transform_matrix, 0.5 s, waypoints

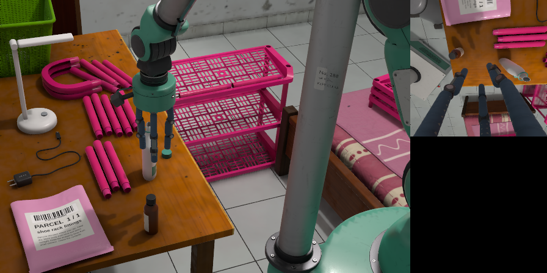R 353 659 195, 0 0 -100, 8 100 0, 55. Camera -724 90 1131, 75 30 -59, 40 -91 4
matrix: -0.997 0.083 -0.002 0.353 0.083 0.997 -0.002 0.659 0.002 -0.002 -1.000 0.195; gripper: 0.055

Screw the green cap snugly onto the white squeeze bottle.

matrix: -0.671 -0.742 0.003 0.458 -0.742 0.671 0.003 0.695 -0.004 0.000 -1.000 0.215
